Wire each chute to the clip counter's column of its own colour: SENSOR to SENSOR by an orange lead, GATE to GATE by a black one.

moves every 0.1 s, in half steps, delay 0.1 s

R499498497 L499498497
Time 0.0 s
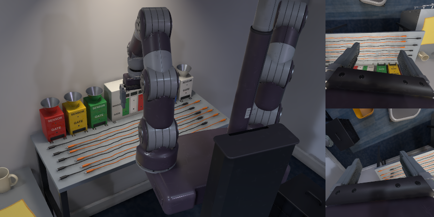C535 R622689546501600500406501465094e603584499 L489692531499600501406500465094e502589479

B504498503
B514493510
B527487519
B540482528
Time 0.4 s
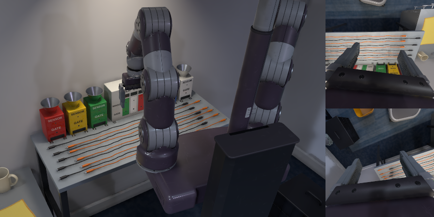C535 R620688549501600501407501463094e603584502 L488691532499600501407500463094e502589481

B549479534
B554476538
B555475539
B552477537
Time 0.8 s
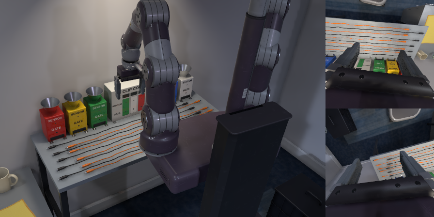C535 R611689580501600500411501454094e599584527 L481692549499600500411500454094e501590497

B545480532
B534485524
B522490515
hold
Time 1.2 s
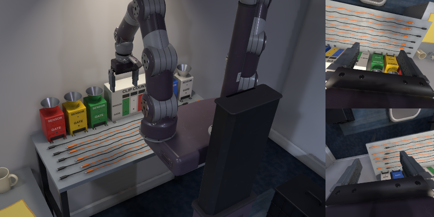C535 R601689603501600500416501446094e593584551 L474692562499600500416500446094e498589512

R502496490
hold
hold
hold
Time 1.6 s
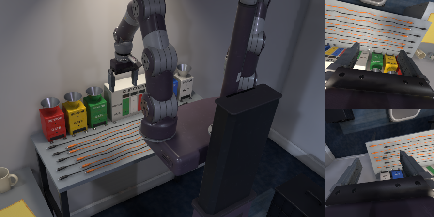C535 R601688603500600501416501446094e592584553 L474691560499600501416500446094e498589513

hold
hold
hold
hold
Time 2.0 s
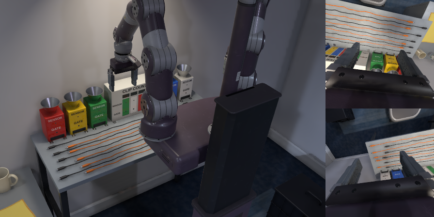C535 R600689604501600500416501446094e592584554 L474692562499600500416500446094e498589514

hold
R501506498e500508500 L501506498e500508500
R500516500e500518500 L500516500e500518500
R498526499e500528500 L500526500e500528500
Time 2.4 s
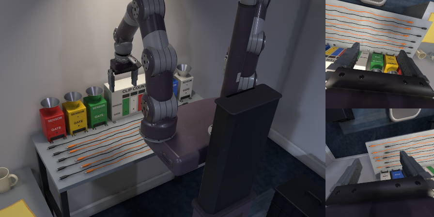C535 R601690604500600501416501446094e592585554 L474693561499600501416500446094e498590514

R499534497e500536500 L499536497e500536500
R501544498e501542503 L499546497e499542502
R501552498e501546507 L499552497e498546505
R499552497e501546507 L501550498e498546504
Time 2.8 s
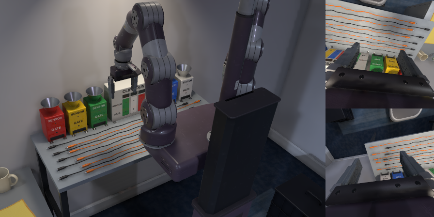C535 R600698604500600501416501446094e592592554 L474701561499600500416500446094e497597514

R499544497e499544502 L501544498e500544500
R501540498e501542498 L501540498e501542498
R501540498e500542500 L499540497e500542500
R501538498e500542500 L499538497e500542500
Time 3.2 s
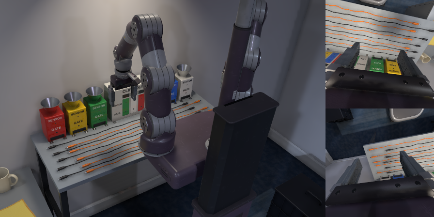C535 R600709604500600501416501446094e593601555 L474711561499600500416500446094e497607515

R499540497e500542500 L501540498e500542500
R499538497e499542497 L501540498e500542500
R501540498e500542500 L501542498e500542500
R501540498e500542500 L499540497e501542498
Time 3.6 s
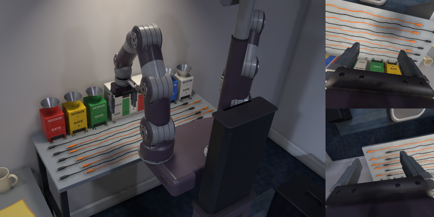C535 R600717604501600501416501446094e592610555 L474720561499600500416500446094e497616515

R501540498e500542500 L501538498e501542498
R499540497e500542500 L501540498e500542500
R501540498e500542500 L501542498e499542502
R501540498e500542500 L499540497e500542500
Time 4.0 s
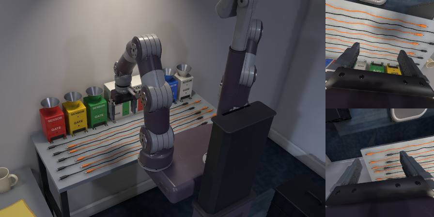C535 R600726604500600501416501446094e593619555 L474729561499600500416500446094e497625515

R501540498e500542500 L499540497e500542500
R499540497e500542500 L501540498e500542500
R498538499e500542500 L500540500e500542500
R499538497e501542498 L500538500e500542500
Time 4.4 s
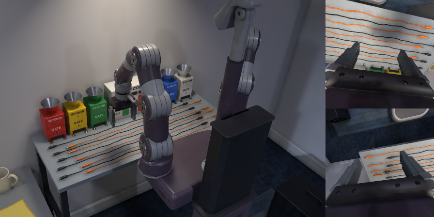C535 R600735604500600501416501446094e593628555 L474738561499600500416500446094e497633515

R501538498e499542497 L499538497e501540498
R501530498e499540493 L501530498e502538495
R501520498e499532493 L501520498e503530493
R501510498e500516496 L501510498
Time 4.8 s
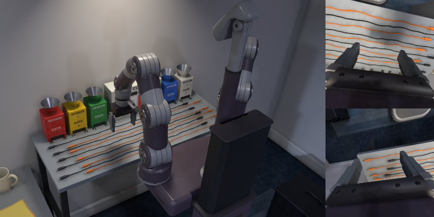C535 R600743604501600501416501446094e592637554 L474745562499600500416500446094e497642514

hold
hold
hold
hold
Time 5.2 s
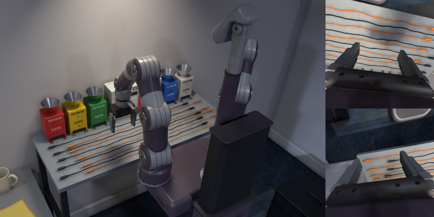C535 R601743604500600501416501446094e592639554 L474746561499600501416500446094e498644514

R485506513504514502460 L476506494504486502460
R474512530507528503460 L453510492506472505460
R468516536507534503460 L442514492506464505460
R468514536507534503464 L442514492506464507460
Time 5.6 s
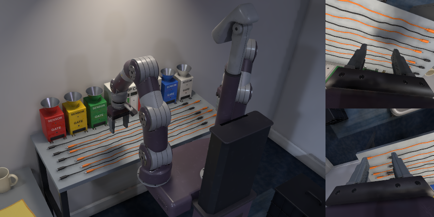C535 R597745608499600504410501457046e592639556 L468747561497600503423500436054e496644514

R468512536509534504500 L442510492507464510467
R468510536513534506500 L442504492508464510500
R468506536514532504500 L442500492508464512500
R468500536514532502500 L442498492508466512500
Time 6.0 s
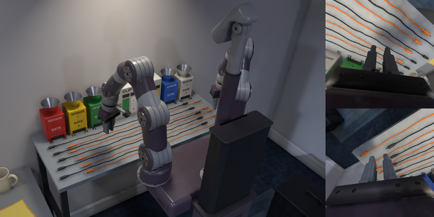C535 R590748616498599511402500481020e591641562 L456749559491599507443500418020e492646514

R468500536516532503500 L443496494507466514500
R468500536517534501500 L444494493507466514500
R468500536515534500500 L442494492505466513500
R468500538513532499500 L441496491502464514500
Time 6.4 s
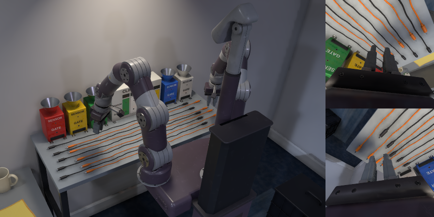C535 R584748624502598521400501505020e588642564 L444749558481598508465500406020e489647514

R468502538512532499500 L438500492502464514500
R467504540512532499500 L437502489501464512500
R467506540512534499500 L435502488502464510500
R469508539509534500500 L435504488500464509500
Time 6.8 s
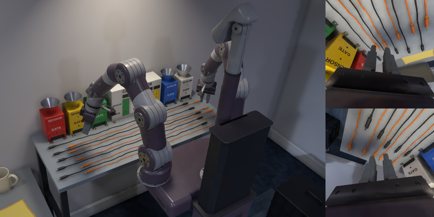C535 R577749633509596528404501528020e583644569 L431749556472596503490500400020e484649516

R469508541507534499500 L434506486500464511500
R468508543506534496500 L431506487498464510500
R468512543506534496500 L431508487499464508500
R469514541505534498500 L431512487499464506500
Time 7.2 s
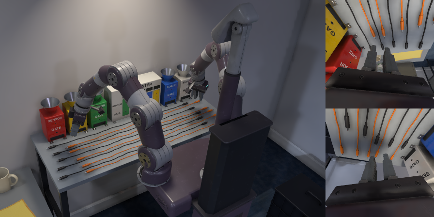C535 R570751642519594529414501552020e577649577 L417751554467594494516499401020e477654519

R469518541505534498500 L432516489499464508500
R470522543506534496500 L433522492499464508500
R470532543506534496500 L438532496497464507500
R470540542504532495500 L444540503497464507500
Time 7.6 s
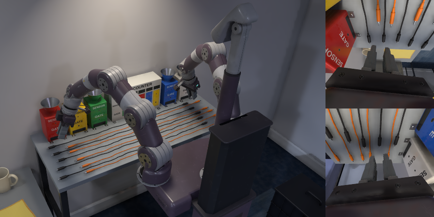C535 R563755652528592526430501572020e569658586 L403756552466593484542500409020e468662524

R476546535503528497500 L457542509498470505500
R484544526503520499500 L474540510498478505500
R492526512503510499500 L489524506500488504500
L497506501
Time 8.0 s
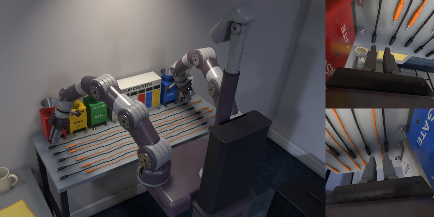C535 R558765659534591521445501583020e562670596 L395765554468591475559499419020e460675530

hold
hold
hold
hold
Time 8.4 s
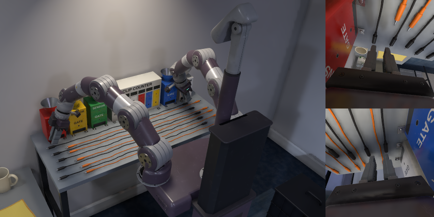C535 R558765659535591522445501584020e562671596 L394765554467591476559500420020e459676530

R503498499
L502496501
hold
hold
L501498498
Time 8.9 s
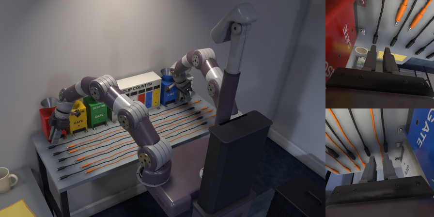C535 R558765659534591522445501584020e562671596 L394765554467591476559500419020e459676530

hold
R497510507505500504494 L497506501503504503500
R488530521511502509500 L493518506510510507500
R485544524514504508500 L490528508514510508500
R491544516510502507500 L491534511512506508500
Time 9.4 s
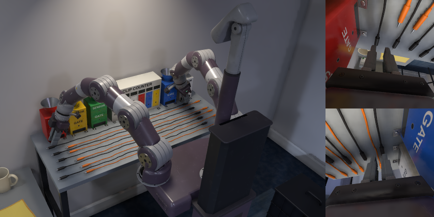C535 R557769662531591526446495584014e562673597 L393767555464591481556505417020e459676530

R497532503504500502500 L496534509508502506500
R502514495496498498500 L500528504
R507504490492498494500 L503516499500500500500
R508504488490500493500 L505508494493500497500
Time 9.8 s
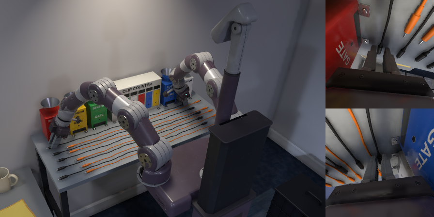C535 R556774662531591527446494584013e560677599 L392774557461591486554511417020e458679530

R507506490491500496500 L506504492488502492500
R505510494495500498500 L506500492486502492500
R504510495 L505500494490500493500
R504510495 L504506495
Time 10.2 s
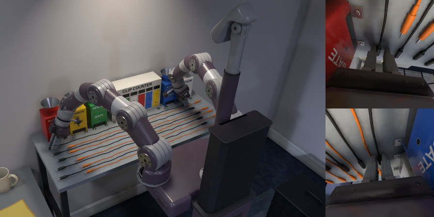C535 R556775662534591523446499584013e560679600 L393775555465591479554501416020e457681532

L503506499
hold
hold
hold
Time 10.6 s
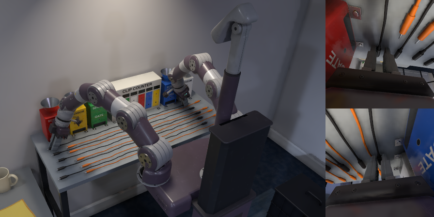C535 R556775662534591523446499584013e560679600 L393776555466591478554500416020e456683532

R504510495498502499487 L503504499500500500480
hold
hold
hold
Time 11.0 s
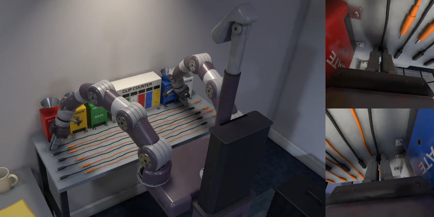C535 R557775661535591522446500584010e559679600 L393776555465591478554501416011e457683532

hold
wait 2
R508480486499498502500 L509474491
R516450474499496502500 L518444480499502497500
R525424459501494503500 L527418464501506498500
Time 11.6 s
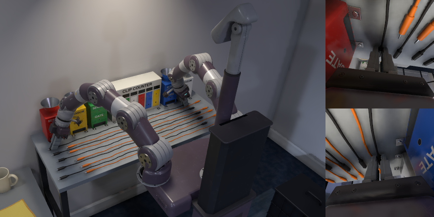C535 R557774660534591522446500584010e560678600 L393775555466591478554500416011e457681532

R534416443499492502500 L539414447501510498500
R541420433497488501500 L546420437501514498500
R543430429497486501500 L548430432499514497500
R547438425497484501500 L551438426499514497500
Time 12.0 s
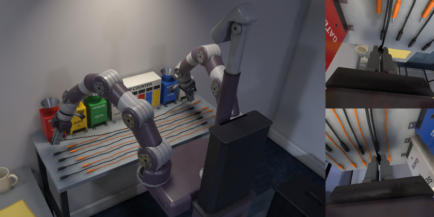C535 R563758650531592525440499580010e567661588 L400758545464592482548501412011e465664522

R549444421496484500500 L553442425500516496500
R550446417496482500500 L555446422500518496500
R549448415496480500500 L558448421502520496500
R542450411496476500500 L562452425502524496500
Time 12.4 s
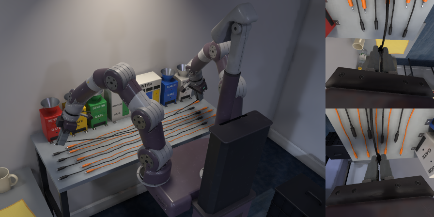C535 R572746634527592527430499572010e576647571 L411746530464592486536500407011e478650509

R531452411495472502500 L564454435500528496500
R512460415495468502500 L563460452498532495500
R492466424495464502500 L560466470501536494500
R472476439495462502500 L552474491501538494500
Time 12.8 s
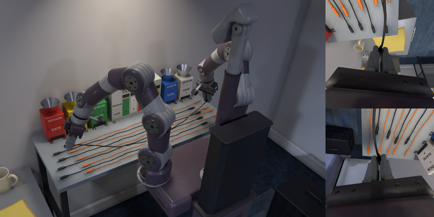C535 R578737615520593530417499556010e586639549 L424737516464593494517500401011e494641496

R458484453492462503500e512498468 L547482508501538494500e539484482
R442492463492462503500 L539492526499538493500e521486492
R432498472495462502500e502498495 L533498539498538495500e510492498
R422504478495462502500 L531504549500538496500
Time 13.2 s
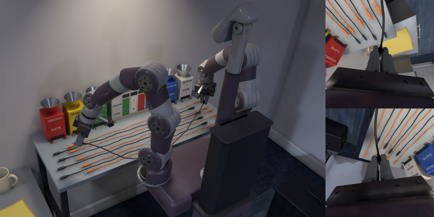C535 R570733605511594531405500532010e590638539 L434733517467594503489500401011e503638491

R416506482495462502500 L529506557502538496500
R409510488497462503500e471496531 L526512564502538496500e496502505
R404518490497460503500e479498521 L525518571501538498500e482504520
R399524496498462504500e449506541 L522522578501538498500e487502514
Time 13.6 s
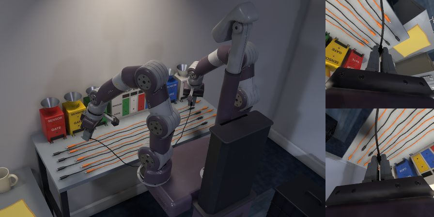C535 R553734601503595531400501506010e586638543 L440735529471595511463499407011e503638493

R394528501501462503500e465502528 L520528581503538499500e468508536
R395532505501466503500e430516543 L514532585504534502500e478502525
R395536510503468503500e457506527 L512536586505532502500e464516552
R396540517505470504500e422526542 L508538589505530502500e479506532
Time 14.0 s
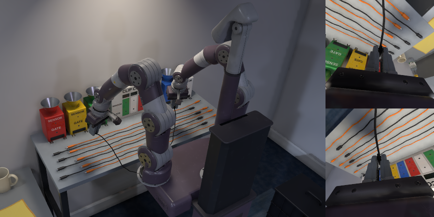C535 R531740601494595530402501480010e575641551 L444740545475595518440499420011e497640500

R399542520505472502500e454512525 L506542588505526504500e464524561
R400544523507474503500e422540537 L502544589506526505500
R404544527506476505500e427544535 L499544590508524506500
R408544533508476506500e432546535 L492542586511522505500
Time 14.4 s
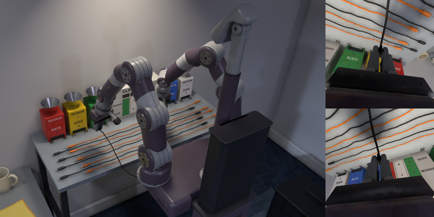C535 R510749606487594532408501461010e559648559 L445749564477594525426499433011e489645513

R418542540509478509500e441550533 L489542583511520505500
R436534539507484508500e454544530 L485534568508516506500
R458526536506490505500e471534526 L484526550506510505500
R479512521e483520514 L490514526
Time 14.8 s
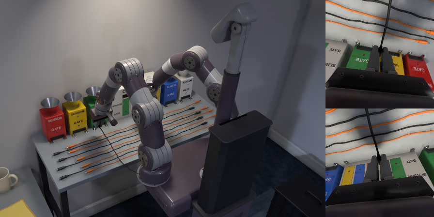C535 R493758614480592534415500448010e546658567 L442758581478592533417500444011e483653525

R495502506503498503500e493506506 L499502508504502502500
hold
hold
hold
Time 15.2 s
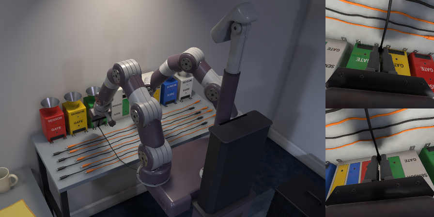C535 R490760617477591535416500446010e544660569 L440760584477591536416500446011e481656527

R476506489 L520506518
R454514480 L537514534
R450522484 L535522540
R460524497 L521524536
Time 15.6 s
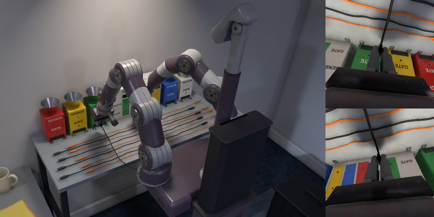C535 R485761615477591535416500446010e541662568 L444762588477591535416500446011e482657530

R470518508 L508518532
R482508516 L497510527
R489502515 L492502518
R492498512 L492498512
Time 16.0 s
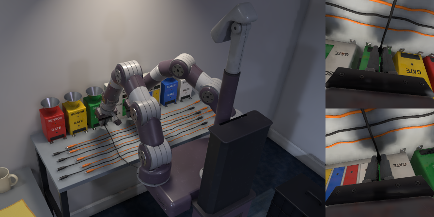C535 R478766616477591535416500446010e536668569 L446766595478591535416500446011e482661535

R496498509 L493496510
R495496511 L496498509
R494498513 L495498511
R490498517 L492500512
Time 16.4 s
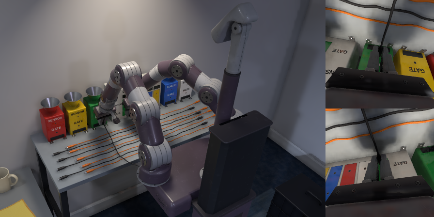C535 R477766618477591535416500446010e535669571 L444766597478591536416500446011e481663537

R492500514 L493500510
L494500508
hold
hold
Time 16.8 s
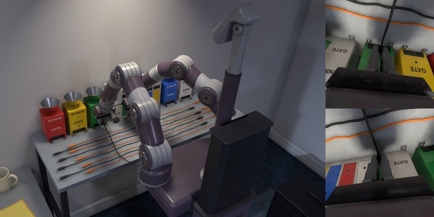C535 R477766619478591534416500446010e535670572 L444766598478591535416500446011e481663537

R491498516 L492500514
R487498520 L487498520
R485498524 L486498522
R485496524 L486500522
hold
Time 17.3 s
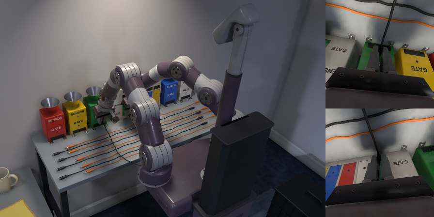C535 R476766619479592533416500446011e534672572 L443766599478591534416500446011e480665538

hold
R491496516 L494500508
R496496509 L499500502
R498496505 L501500498
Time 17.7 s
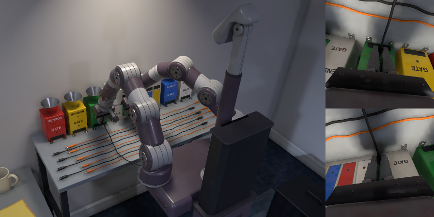C535 R476766620478592533416500446010e534671572 L443766599478591534416500446011e480665538

R499496502 L503500497
hold
L503498497
hold
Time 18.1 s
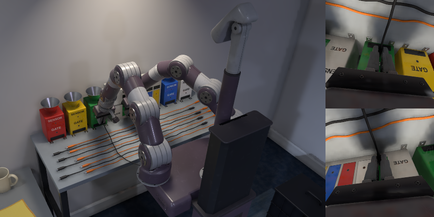C535 R476766620478591535416500446010e535670572 L443766599477591536416500446011e481664538

hold
L503498497500500500510
hold
hold
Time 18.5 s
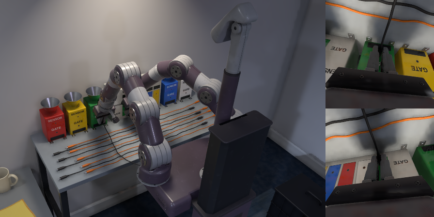C535 R476766620478591535416500446010e535670571 L443766599477591536416500446021e481663537

hold
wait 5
L503498497
hold
hold
